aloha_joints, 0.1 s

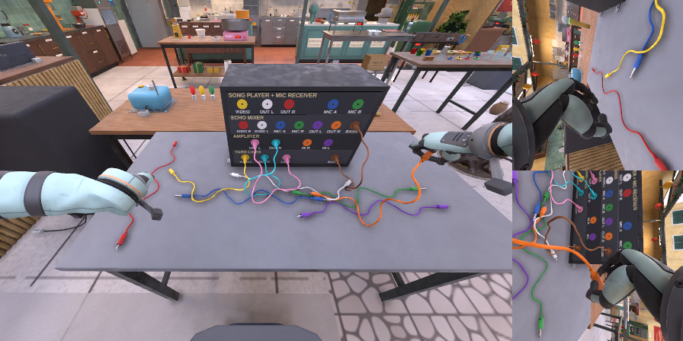R joints 19 79 16 116 94 -84 4, 503 -427 236, 36 -39 -85, 78 63 4, 2, tips 15 28 90, 15 48 92, 6 38 53. L joints 96 85 -99 134 67 -98 101, 474 332 118, 6 53 -85, -100 4 -5, 14, tips 14 -21 90, 14 -58 92, 6 -36 63. Torso joints 198. Base. Head 0 35. Camera 175 0 520, 70 0 -71, 0 -100 0
[1.674, 1.481, -1.727, 2.337, 1.165, -1.714, 1.759, 0.17, 0.014, -0.021, 0.090, 0.014, -0.058, 0.092, 0.006, -0.036, 0.063, 0.324, 1.385, 0.286, 2.022, 1.642, -1.461, 0.069, 0.03, 0.015, 0.028, 0.090, 0.015, 0.048, 0.092, 0.006, 0.038, 0.053, 0.198, 0.000, 0.000, 0.000, 0.000, 0.609]

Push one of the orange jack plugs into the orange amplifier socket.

[1.674, 1.482, -1.726, 2.339, 1.165, -1.714, 1.759, 0.17, 0.014, -0.021, 0.090, 0.014, -0.058, 0.092, 0.006, -0.036, 0.063, 0.510, 1.345, 0.100, 1.982, 1.680, -1.410, -0.059, 0.00, 0.017, 0.045, 0.079, 0.020, 0.030, 0.079, 0.006, 0.038, 0.053, 0.198, 0.000, 0.000, 0.000, -0.002, 0.608]
